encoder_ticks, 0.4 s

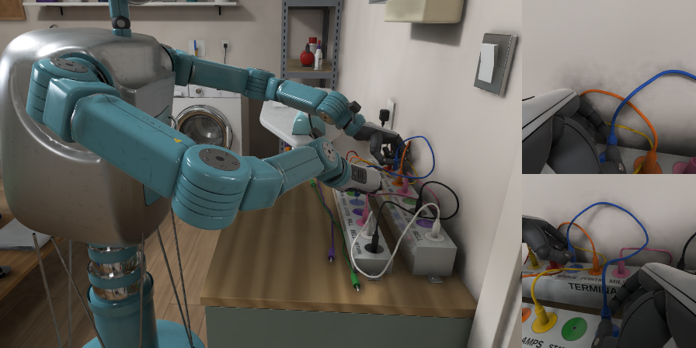R joints 79 29 -85 91 -143 36 -80, 615 4 59, 6 70 -71, 100 -8 0, 2, tips 18 34 106, 19 57 108, 7 44 65. L joints 85 29 -84 75 37 -40 109, 724 99 91, 32 -62 -72, -89 -45 -1, 2, tips 18 -34 107, 19 -57 108, 6 -45 65. Torso joints 246. Base. Camera 445 -842 436, -7 93 -37, 100 7 0
2945,2382,1076,3078,426,2457,1143,2,18,34,106,19,57,108,7,44,65,3010,2380,1089,2907,2470,1588,3283,2,18,-34,107,19,-57,108,6,-45,65,246,0,0,2048

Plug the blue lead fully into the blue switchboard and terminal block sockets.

2935,2378,1076,3069,416,2449,1143,0,18,37,104,19,52,106,7,44,65,3001,2376,1090,2901,2457,1591,3288,0,18,-38,105,19,-53,106,6,-45,65,246,0,0,2048
